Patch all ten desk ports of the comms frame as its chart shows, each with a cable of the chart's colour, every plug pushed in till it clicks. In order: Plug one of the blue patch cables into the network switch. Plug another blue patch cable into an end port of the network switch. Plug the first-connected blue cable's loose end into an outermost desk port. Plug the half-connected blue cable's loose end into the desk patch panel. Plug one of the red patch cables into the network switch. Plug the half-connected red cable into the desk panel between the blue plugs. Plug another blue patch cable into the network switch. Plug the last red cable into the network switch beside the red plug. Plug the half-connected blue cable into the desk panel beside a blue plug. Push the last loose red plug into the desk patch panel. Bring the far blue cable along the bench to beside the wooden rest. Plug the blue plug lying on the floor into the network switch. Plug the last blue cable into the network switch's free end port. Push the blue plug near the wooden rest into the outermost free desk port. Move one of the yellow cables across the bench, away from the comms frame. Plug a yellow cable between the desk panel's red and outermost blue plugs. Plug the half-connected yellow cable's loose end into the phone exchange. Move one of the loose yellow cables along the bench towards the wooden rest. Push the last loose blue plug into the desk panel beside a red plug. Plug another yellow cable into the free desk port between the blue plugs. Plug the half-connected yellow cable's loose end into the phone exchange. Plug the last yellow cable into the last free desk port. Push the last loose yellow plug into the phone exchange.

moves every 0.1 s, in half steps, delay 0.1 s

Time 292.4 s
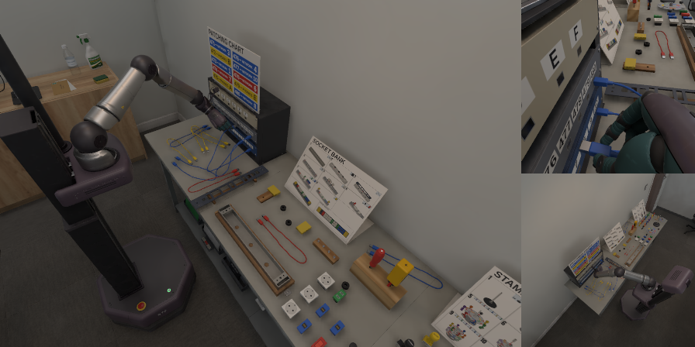C545 R462719570551581529550500413002t515535624i516559626m507544564r490542557l478541552e384618525

R508498506499506504500
R514498513498510509500
R518498513498510509500
R515500508
R510498505
R509498504
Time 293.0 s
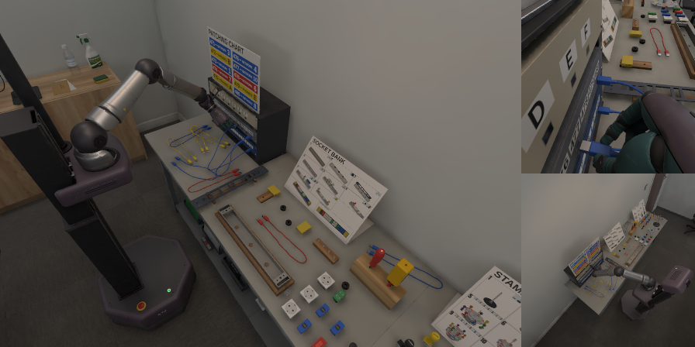C545 R465719573549583526546501411002t515535624i516559626m507544564r490542557l478541552e388622525

R507496502
R504494499t502506498m500500501
hold
Rt503508498i502490497
Rt502507498i501492497
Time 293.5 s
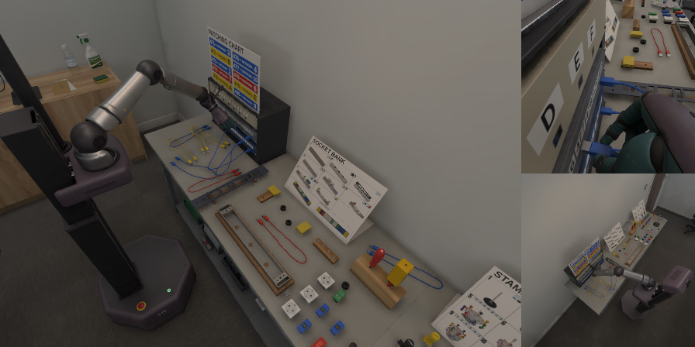C545 R466719573549583526546501411002t515534624i516559626m507544565r490542557l478541552e388623525

hold
Rt502508498i501491497m500500499
Rt502507498i501492498
Rt502510498i501489497
Rt503515496i503485495
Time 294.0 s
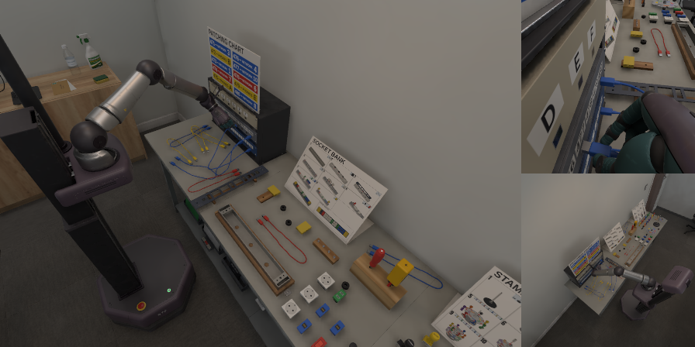C545 R466719573549583526546501411002t516534624i516559626m507544564r490542557l478541552e388623525

Rt503518494i503482493r500501499
Rt504521492i504479491m500501499l500501499
R502498499t504524490i505475489
R505498503t503520492i503478491r500500499
R506498507t503523491i503475489
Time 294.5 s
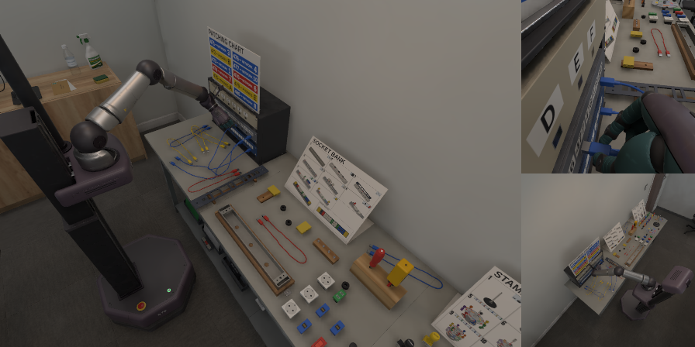C545 R466718573549583526546501411001t516536624i516558626m507545563r490543557l478542551e388623525

R509498508t505526489i505472487
R509500510t505528487i504469484
R509500510t506530486i506468483
R512500511
R512500513i507469484
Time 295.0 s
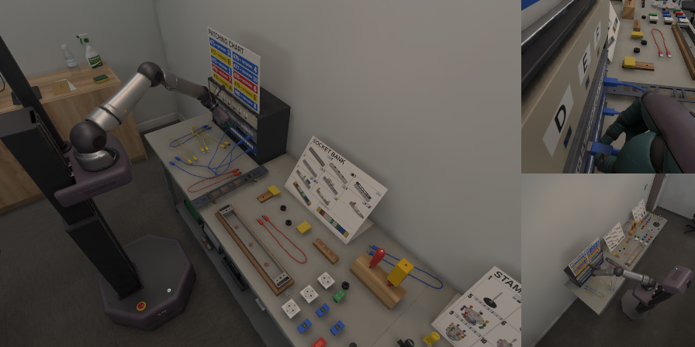C545 R467718574549583525545500411000t515537624i516559626m507545563r490543556l478542551e389625525

R515500514
R515500516
R515500516t505529486
hold
hold
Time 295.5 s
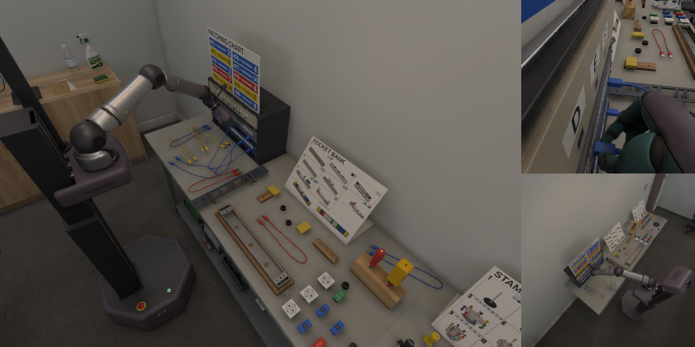C545 R469719576549583525545500411000t511540623i515561626m507545563r490543556l478542551e390627525

hold
R503500503t507522490i506470486
R501498498500500500500t503509497i502487496
R499498496t500499500i500501500
R498494494t500497500i500502500
R486478489t500496500i499504500
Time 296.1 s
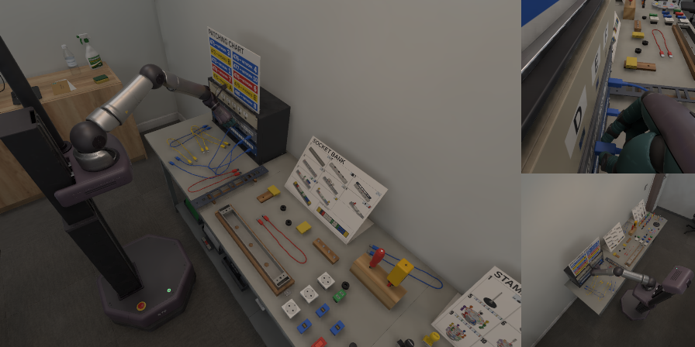C545 R469718576549583525545500411000t510539623i515563626m507545563r490543556l478542551e390627525

R474458474t503490501i500506499m500498503r500500503l501498502
R465450446502502499500t504490501i500504499m500499503r500499504l500499503e472420483
R468458413501504498500t503493501i500501499m499499507r500497505l500498506
R477478386501506498500t502497501m499499507r500498505l500499504
R487494370501508498500i500499500m500498504r500499505
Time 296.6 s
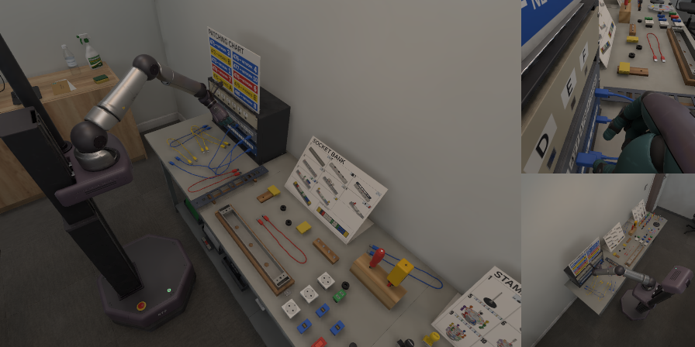C545 R465712569550583525544501410013t514528624i515569625m507544567r490541560l478540554e386615522

R491504363501508498500m500500502r500501503l501500502
R494506360501510496500m500500502r500500502
R493506360501510496500i500499500l500500502e486460479
R493508362501510496500m500501502r500500501e485470486
R493526369501508496500
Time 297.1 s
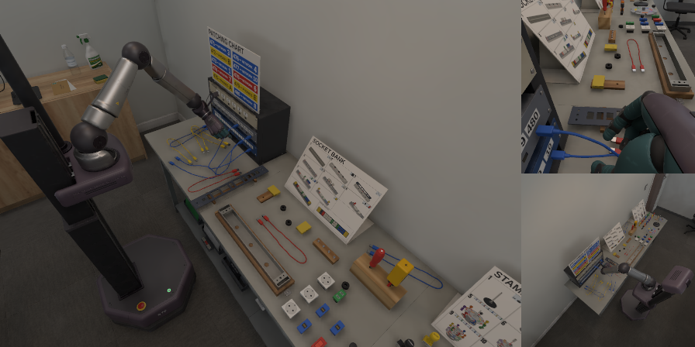C545 R463712540554581523539500408014t514527624i515568625m506542573r490540565l479539558e384601516

R496548380501508498500m500501501
R501582410
R503602441499504498500
R504610463e518596549
R503602476499502498500e515594544
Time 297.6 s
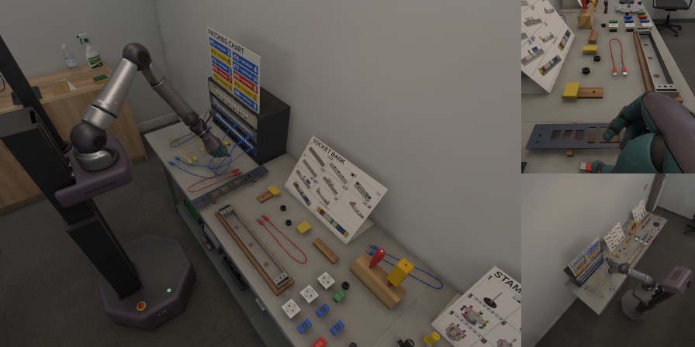C545 R463724518556580521534500406014t514527624i515568625m506543574r490540566l478540559e384606519

R505588480e514584533
R504574484e512574526
R502560487
R502546491
R500526494
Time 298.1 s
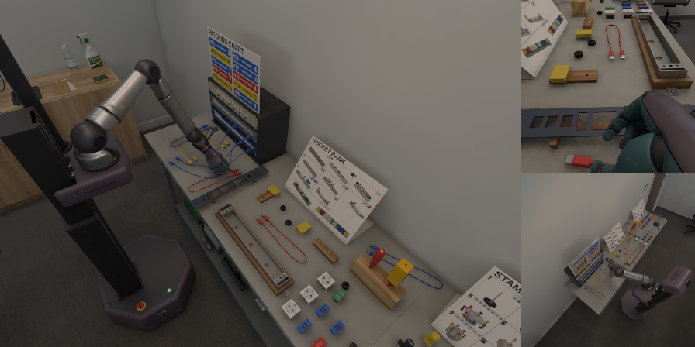C545 R463743514557579520534500406014t514527624i515568625m506543574r490540566l478540559e387624526

hold
hold
hold
R513508500500506500500i500499500
R524518505500510500500t501507498i501493498r500500499l501500500
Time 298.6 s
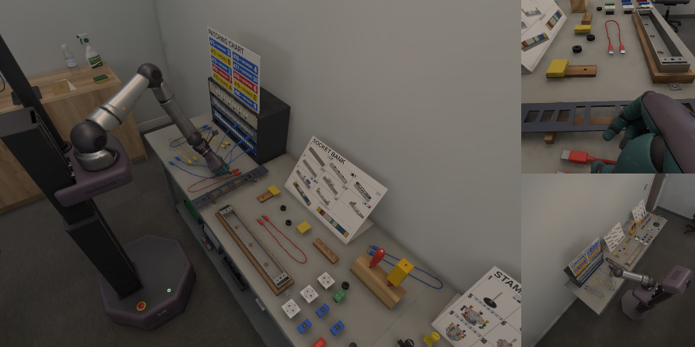C545 R464746513557579520534500406014t514527624i515568625m506543574r490540566l478540559e387627527

R536530508500512500500t501502500i500497500r500499500
R536534508500512500500t501508498i501492498m500500499r500500499
R527534507t501516495i502485495m500500497r500500497l500500497
R518530505502506499500t500502500i500498500m500500501r499500500l500499500
R511526503t500505499i500496499m500500499r500500499l500500499
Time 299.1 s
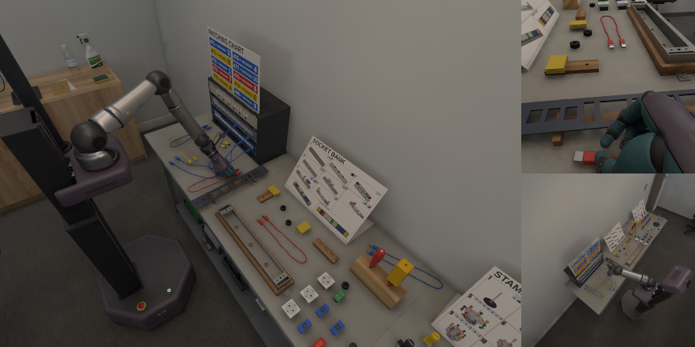C545 R470753515559579515526499403000t516540621i517554622m506543572r490540564l479540558e395633524

R507520502t499489503i498510503m500500502r500500502l500500502
Rt497486504
Rt495482505
Rt493481505
Rt491479504
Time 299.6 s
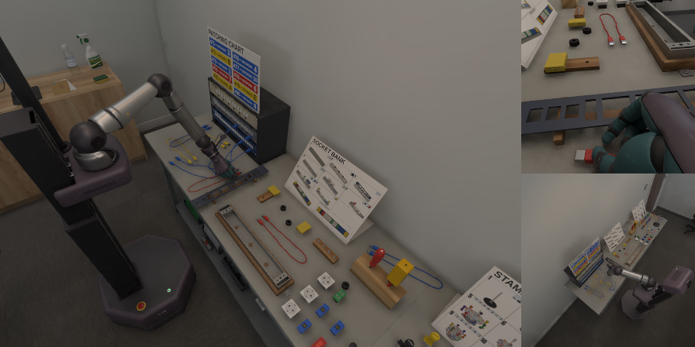C545 R471754515560579515525500403000t521539621i515564625m507543574r490540566l479539559e397636524

Rt489479504
R499512502t487475503i500504500
R488498501t486474503
R477484499t485475502
R471460492t499500500i500501500
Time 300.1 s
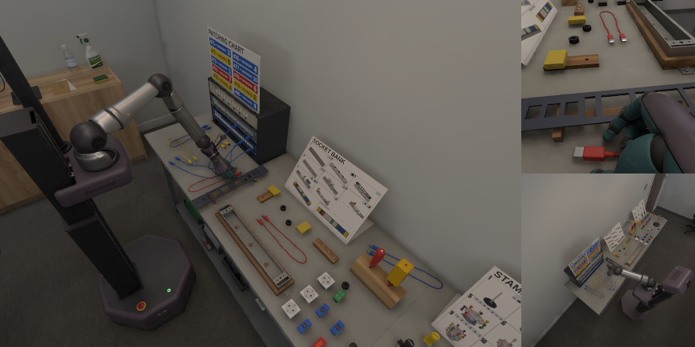C545 R471755515559579516525500403025t511515626i515567625m507543574r490540566l479539559e397636524

R468454491t504511499e473454506
R473458493t506513499e474460505
R480468495t504509499
R489480497
hold
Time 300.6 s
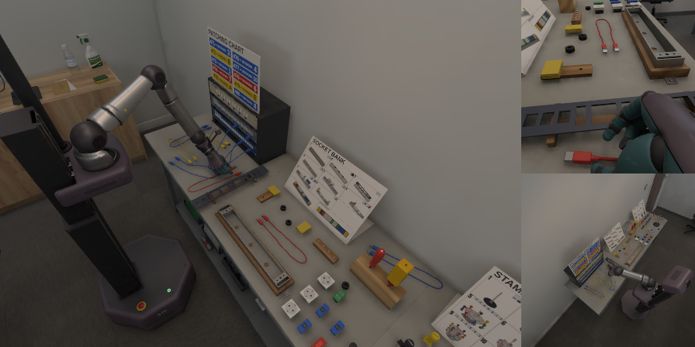C545 R465747515559579516525500403016t514525624i515567625m507543574r490540566l479539559e392628525

Rt501501500
hold
hold
R505516494t500503500i500497500
R510532493t501508499i501493499m500500499r500500499l500500499
R515544494t500502500i500498500m500501500r500500501l501500500
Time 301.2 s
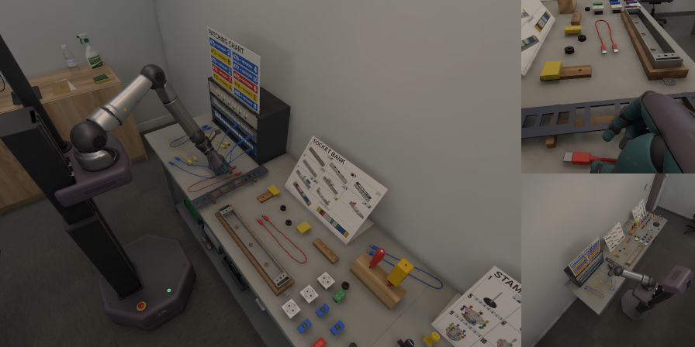C545 R465748514559579515525500403012t515528624i515566625m507543574r490540566l479539559e391627525

R513542496t501509498i501492498m500500499r500500499l500500499
R510534499t499498500i499502500m500500501r500500501l500500501
R506526500i499502501
R509514502t499495501
R511506503
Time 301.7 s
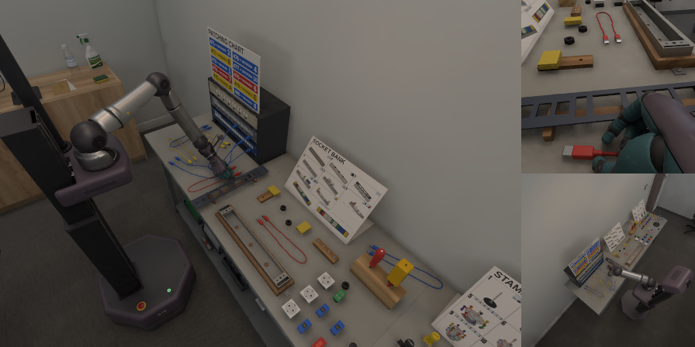C545 R468756514559579515525500403008t515530624i515564625m507543574r490540566l478539560e394635525

R514500506
R517500508
R517502510
R517502508
hold
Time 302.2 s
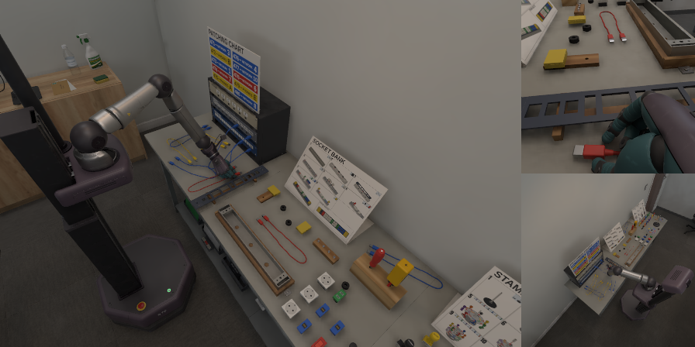C545 R471756516559579515525500403009t515530624i515564626m507543574r490540567l478539560e396637524

R506502500t500499501i500501500
hold
Rt500498501
Rt499498500
Rt499505500i500495500
hold
Rt499506500i500495500
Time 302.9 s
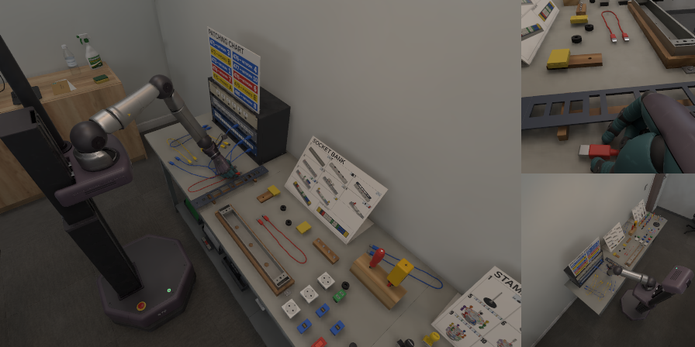C545 R472756517559579516525500403009t516530625i515564626m507543574r490540567l478539560e397637524

Rt499506500i501494500
Rt499505499i501496499r500500499
Rt500510496i502491496m500500497r500500497l501500498
Rt500515494i502486494
Rt500516494i502486495m500500497r500500497l501500497
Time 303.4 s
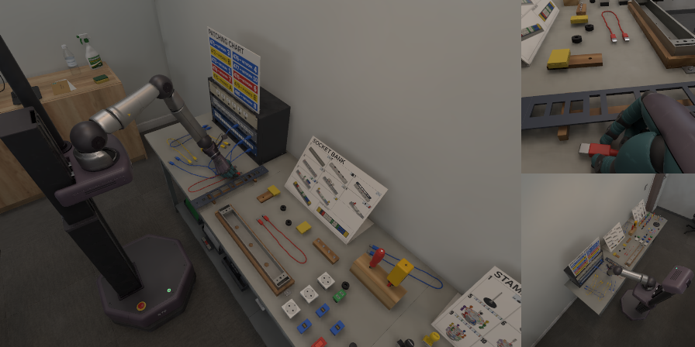C545 R472756517559579516525500403002t517534625i516559626m507543574r490540565l479539559e397637524

Rm500500497r500500497
R499500496m500500497r500500497l501500497
Rm500500497r500500497
Rm500500497r500500497l500500498
Rm500500497r500501497l500500498
hold
R499496496m500500497r500501498l500501498
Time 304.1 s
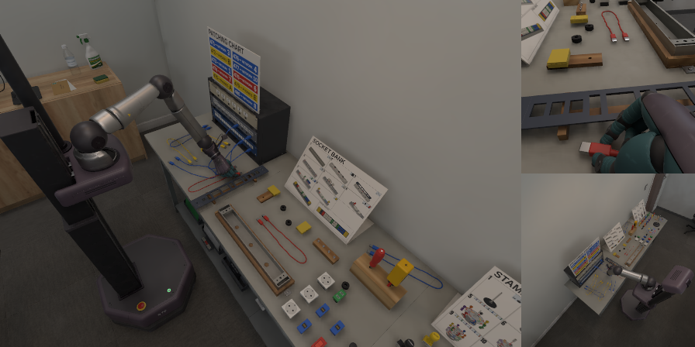C545 R472756517559579516525500403001t517535624i516559625m507544566r491540558l479539554e397637524

R496480495
R493458496e491464498
R489426499t500510497i502490497m500501498r499501499l500501499e480436497
R486402502500498500500t499506498i501494498e474412491
R483384505m500501500r499502500e472396481
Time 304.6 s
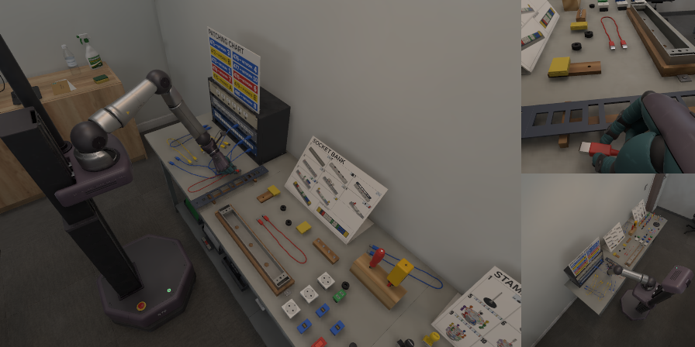C545 R471748516559579516525500403002t516535624i516559625m507545563r490541557l478541552e396632523

R479374508e471388471
R480370510500498500500i501493498m500500501l500500501e467386464
R479368514500496500500t501509497i501491497e465390458
R479376527500494500500t501511497i501490497l500501500e462402457
R476386547500494500500t501512496i502488496m500500499r500500499e463418461
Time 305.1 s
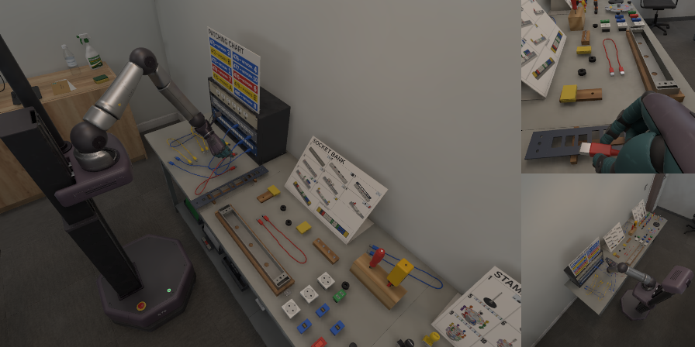C545 R467721519559579517528500404003t516535624i516559625m507545564r490543557l478541552e389608517

R472416577499490502500t501513496i502487496e467450479
R472444602499488502500t501514496i502485495
R472470619499484502500l501500499
R472480625500484500500t501510497i502490497
R472484625500484500500t501506498i501494498
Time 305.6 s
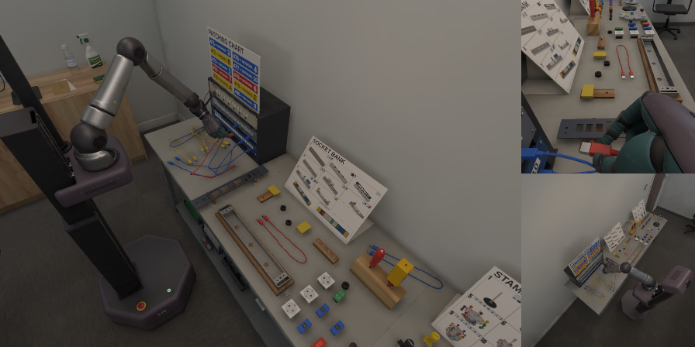C545 R461706539556580521536500407002t516535624i516559625m507545563r490543556l478542551e382597513

R470486625500484500500m500500501l500499501
R471500623500484500500r500500501e488542537
R473522614500486500500t500508498i501493498e490558545
R478560590500488500500t500507498i501494498e496576549
R484594561e503588547
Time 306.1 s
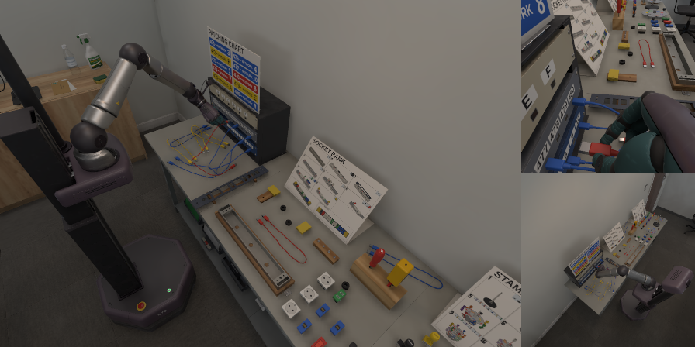C545 R455707566553580527546499411003t516535624i516560625m507545563r490543557l478541552e380605520

R488614537502494501500t501508498i501492498e507594544
R491614526t501510497i501490497r500500499e505594538
R495604520502496499500t501511496i502489496l501500499
R499592519500496500500t501512496i502487496
R508574519t500508498i501492498m500500499r500501499l500501499
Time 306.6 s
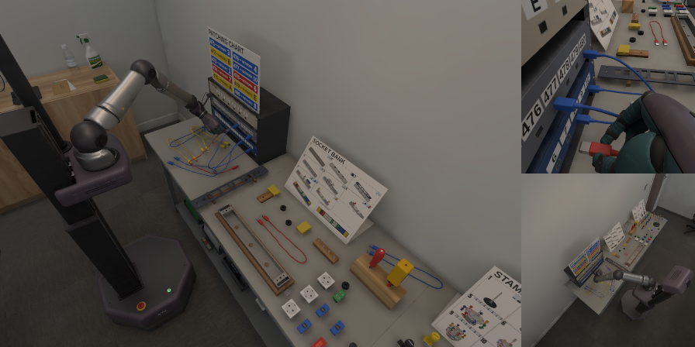C545 R453730574552581529549500413002t516535624i516559625m507545563r490542556l478541551e381624529

R514556519t501506498i501494498m499500500
R518536518r500500501l500500501
R519522515m500500501
R513510509t500507498m500500501
hold
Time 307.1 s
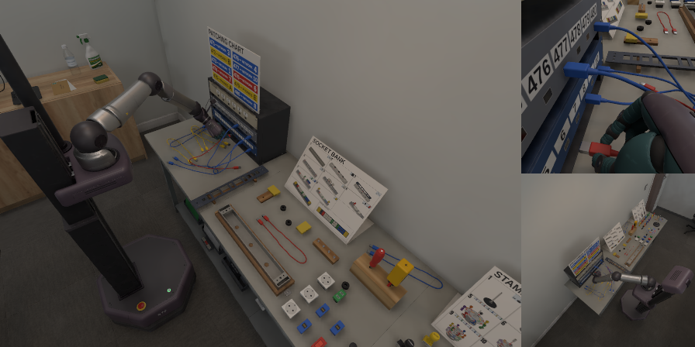C545 R456741579551581529550500413003t517534624i516559625m506545564r490543557l478542552e383638531

hold
hold
R500498500499510504500
R501498504498518509500
R506498507498518509500
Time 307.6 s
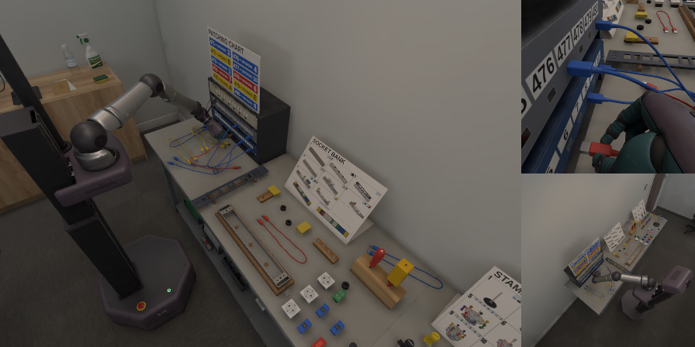C545 R456741579551581528547500412003t516535624i516560625m506545564r490543557l478542552e384640531

R511498509
R513498509
R512498507
R512498505
R509498504
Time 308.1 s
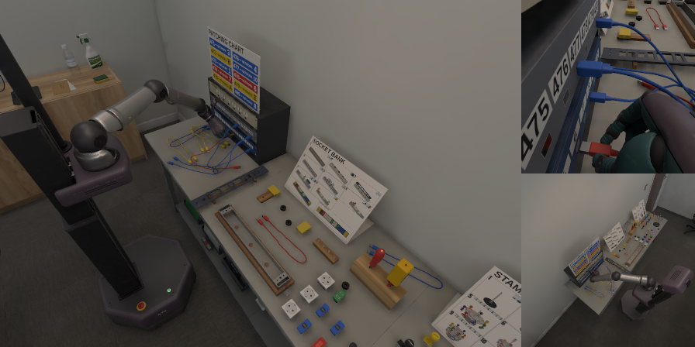C545 R459741581550583524542501409003t516535624i516560625m506545564r490543557l478542552e387647530

R507496502
hold
hold
hold
Rt501508498i501491497m500500501r500500501
Rt502512497i502487496
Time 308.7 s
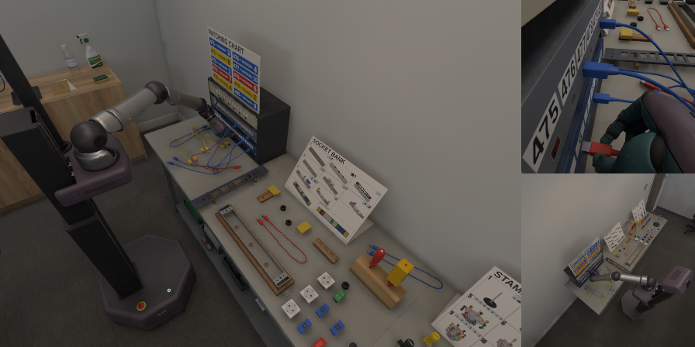C545 R460741582550583524542501409003t516535624i516560625m506545564r490543557l478542552e388648530

Rt502514496i502485495m500500499r500500499
Rt502517494i503482493
R502498501t503520492i504479491l501500499
R506498505t502518493i503481493m500500499r500501499
R509498508t502515495i502484494
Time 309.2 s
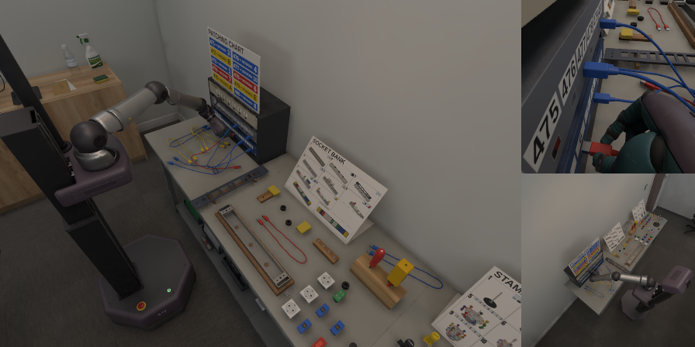C545 R460741582550583524542501409001t516536624i516559625m506545563r490543557l478541552e388648530

R510498507t502518494i503481493
R511498509t503520492i504477490
R511500509t504523490i505475488
R512500511t504526488i504471486
R514498513t505527488i503467483
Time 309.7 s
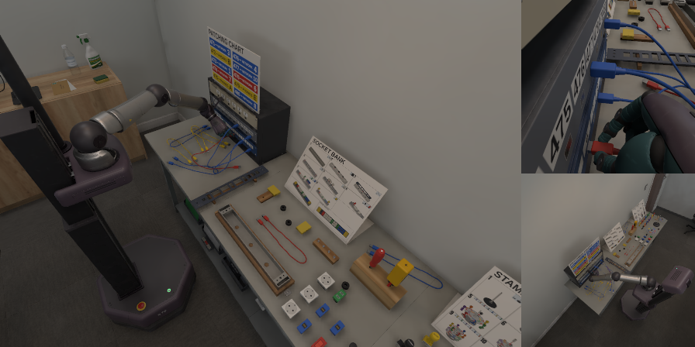C545 R461741583550583523541500409000t515538623i519560626m506545563r490543556l479542551e388651530

R514500513t507526488i506468484
R515500514i506469485
R512500513t505528487
hold
hold
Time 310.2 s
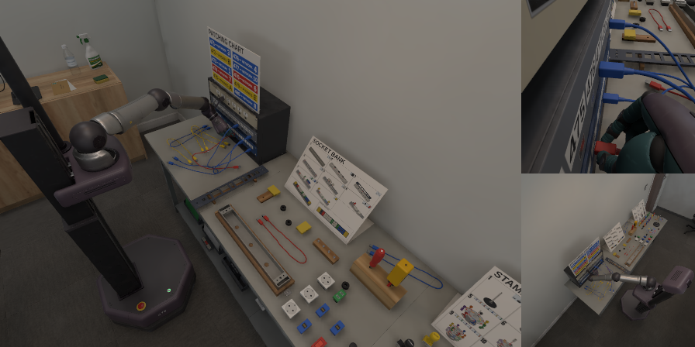C545 R463741585550583523541500409000t512539623i515561626m506545563r490543556l479542551e389656529

hold
hold
hold
R502500501500500500500t504513495i503482494
R501498496t500499500i500499500
Rt500498500i500502500
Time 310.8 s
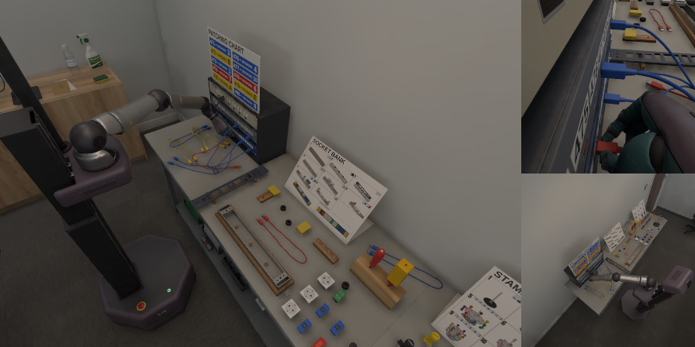C545 R463741585550583523541500409000t510541622i515563626m506545563r490543556l479542551e389657529

R498496494t500496500i500503499
R490484493t502492501i500504499m500500502r500499502l500499501
R480464487t504490502i500503500m500497504r500498506l501497503
R475450485t504493501i500499500m500499507r500499504l500498505
R475444480t503497501m500500504r500497504e483420505
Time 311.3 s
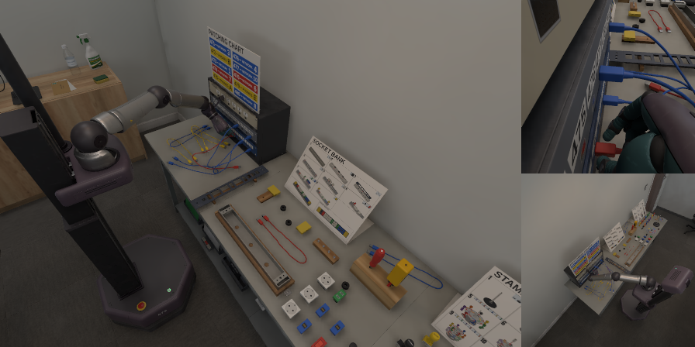C545 R462739584550583523541500409009t512532623i515568625m506544565r490542559l479540552e389651530

R480448483m500500503r500498504l500500502e487434500
R485454484500502500500m500500502l500500502e487448500
R490470488t501500500m500500502
Rm500500502r500500502l501500502
Rm500500502r500501501
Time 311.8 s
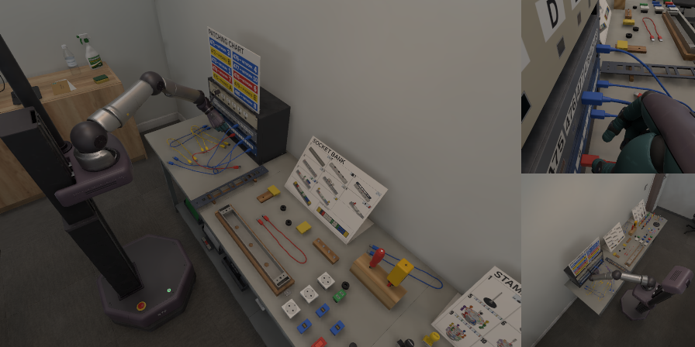C545 R458729581551583523541500409011t515529624i515566625m507543570r490540564l478539557e386636530

Rt500499500m500500502r500501501l500500502
Rm500500502
R499494496t500504500i500495500m500501502l500500501
R495474491
R493448483t500504500i500495500
R490418472502502499500t500504500i501494500
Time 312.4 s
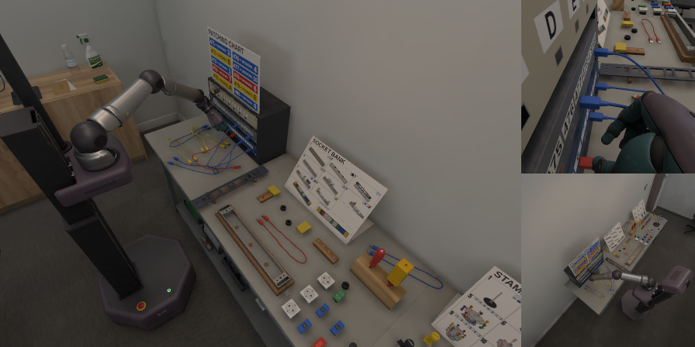C545 R457725580551583522540500409005t515532624i515561626m507544574r490540566l479539560e386632529

R491400461501504498500t500504500i501495500
R495400439501508498500t500504500i501496500
R499414417501512496500t500501500
R502442393503516495500t500506498i501492497m500500499r500500499l500500499e487414462
R504470378502518493500t500502500i500499500m499500500r499500500l501500500
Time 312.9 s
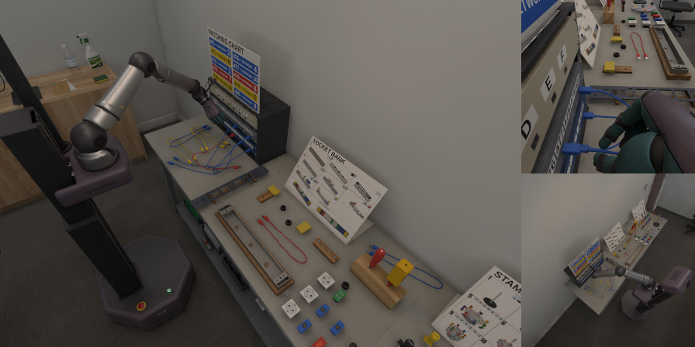C545 R457707569553582521536500407000t515537624i517556626m507544574r490540566l479539559e384614523

R505490369502520493500t500505499i500495499r500500499
R507500369500520494500t501510497i502491497m500500497r500500497l500501498
R509512372500520494500t500499501i500502501m500500501r500500501l500500501
R509532381500518494500i499504501m500500501l500500501
R508566406500514494500m500500502r500500502e510526514
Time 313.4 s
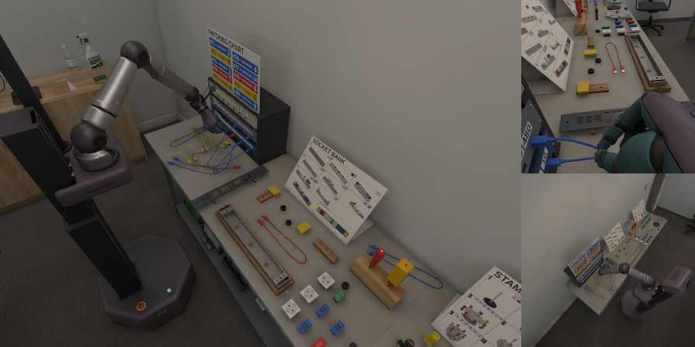C545 R458706542560579514523500403000t515539624i517553625m506543573r490540565l479539559e383601516

R508594435501510496500
R508614462
R507616475499504498500
R507608481
R504596484502502499500
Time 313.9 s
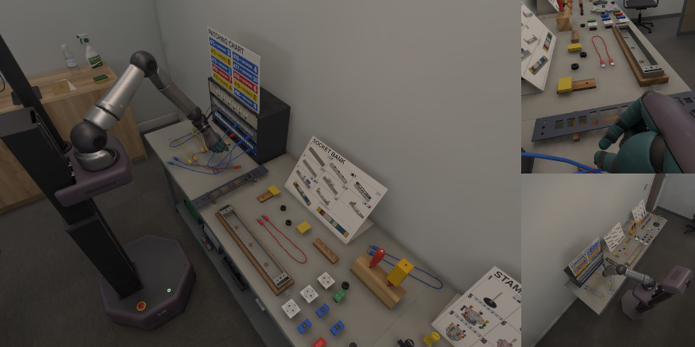C545 R460727531563577510517500401000t515538625i516555626m506544574r490540566l479539560e387612521

R503582489502502499500e512570521
R501570489e508564519
R502556491
R502542493
R501524496
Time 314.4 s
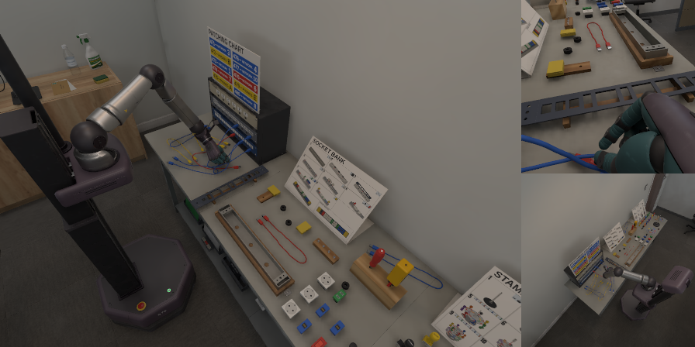C545 R461744529563577510515500401000t515538625i516555626m506544574r490540566l479539560e390628526

R501510496
hold
hold
hold
R499474498t500495500i500505500
R499448498t500488500i499512500
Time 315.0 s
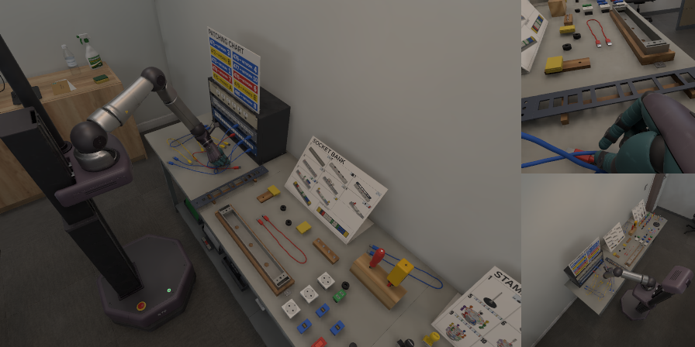C545 R461746528563577510516500401000t515538625i516555626m506544574r490540566l479539560e390630526

R499424498
R499416496
R499420496e487438483
R499430498
R499444498
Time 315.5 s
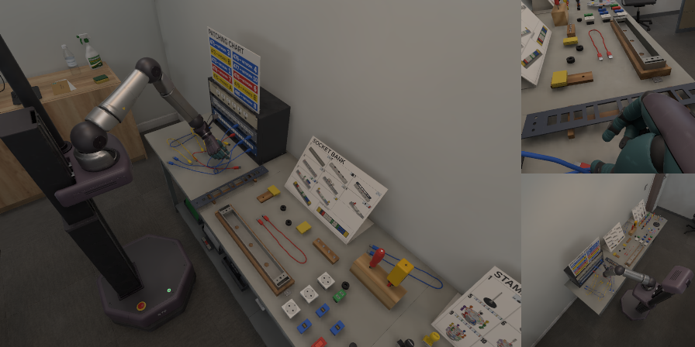C545 R461732528563577510516500401014t515527625i515567626m506544574r490540566l479539560e389618523

R499456498
R501472498
hold
hold
hold
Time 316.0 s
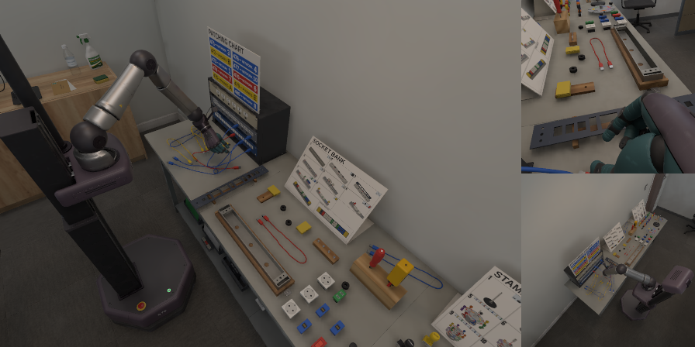C545 R461724528563577510516500401014t515526625i515567626m506544574r490540566l479539560e387611520

hold
R499498496
R502504493500498500500
R508512485500494500500
R518524476500488500500
R525534465500482500500
R532544459500476500500
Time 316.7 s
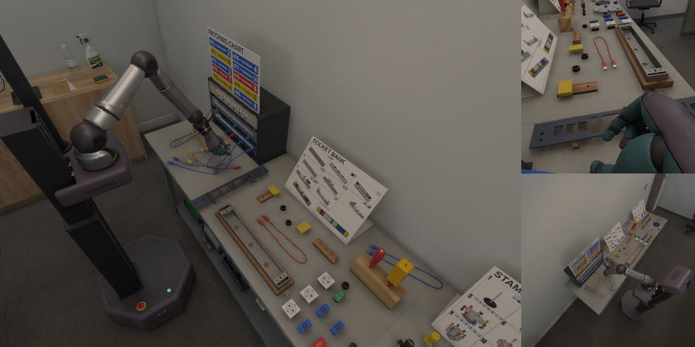C545 R463727526563577513520500402014t515526625i515567626m506544574r490540566l479539560e388612521

R533550455500474500500
R532556461500476500500
R526560474502480499500e502556522
R518566491502486499500e503568524
R510570507e506572521
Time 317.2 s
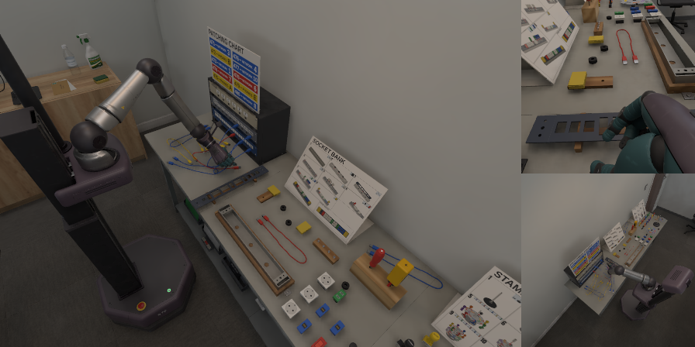C545 R470738519560577523536500407014t515526625i515567626m506544574r490540566l479539560e390620523

R502564520500498500500e508562514
R493552531
R487538535
R487530535
R491528528
